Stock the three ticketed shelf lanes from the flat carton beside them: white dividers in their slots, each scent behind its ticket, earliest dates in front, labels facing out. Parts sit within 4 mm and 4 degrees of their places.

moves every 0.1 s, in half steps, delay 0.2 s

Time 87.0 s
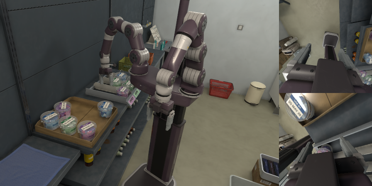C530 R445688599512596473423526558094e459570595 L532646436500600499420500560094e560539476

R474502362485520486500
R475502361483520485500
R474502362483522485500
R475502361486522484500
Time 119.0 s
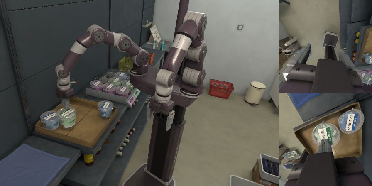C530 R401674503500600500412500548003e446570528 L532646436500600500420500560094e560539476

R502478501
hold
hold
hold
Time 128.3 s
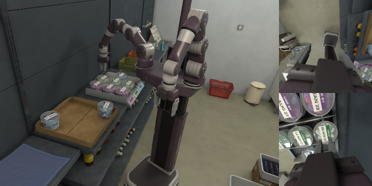C530 R429687675500600500404500528022e462580641 L541646465499600500420500560094e569539504

hold
hold
B505502500
B515505500
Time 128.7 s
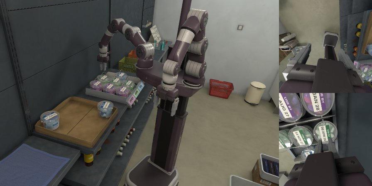C530 R428687676500600500404500528022e462580641 L541646465500600499420500560094e569539504

B526510500
R499496488500500500500 B536514500
B545517500
B553519500
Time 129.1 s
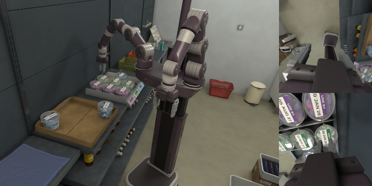C530 R426688667500600499404500528022e459580631 L538645456499600499420500560094e566539494

B558521500
B562523500
B564524500
B563524500
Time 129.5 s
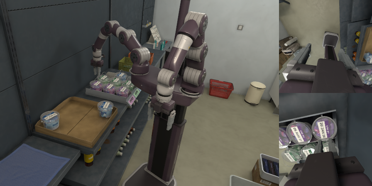C530 R418687641500600500404500529022e452580607 L531646431499600499420500560094e559539470

B562523500
B558522500
B553520500
B545517500
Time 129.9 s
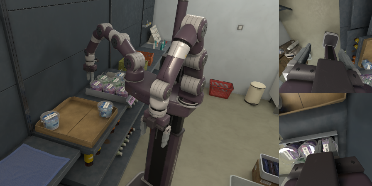C530 R410687614500600500404500528022e444580580 L523646403500600500420500560094e551539443

B536513500
B527510500
B516506500
hold
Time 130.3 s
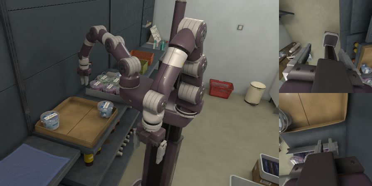C530 R405687597500600500404500528022e440580564 L518646386500600500420500560094e547539427

hold
hold
hold
hold
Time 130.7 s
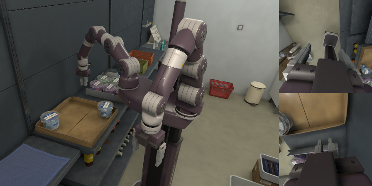C530 R405687597500600500404500529022e439580563 L518645386499600499420500560094e546539426

hold
hold
hold
hold
